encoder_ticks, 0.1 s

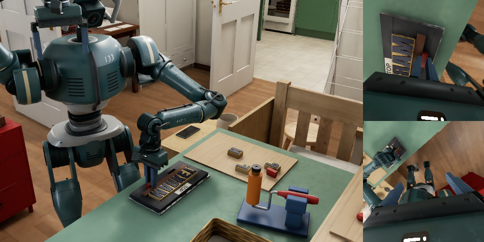R joints 158 29 -112 91 -32 105 -121, 318 -126 1328, 0 0 -100, 0 -100 0, 110. L joints 62 32 -77 113 67 -96 10, 386 90 879, 2 -1 -100, -91 -41 -2, 13. Torso joints 407. Base. Camera 1369 -326 1627, -79 42 -44, 47 88 1
3849,2379,779,3086,1684,3248,667,110,2757,2418,1175,3334,2805,960,2165,13,407,0,0,2048

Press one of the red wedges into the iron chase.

3849,2379,779,3085,1684,3248,667,110,2758,2416,1175,3330,2812,955,2164,28,407,0,0,2048
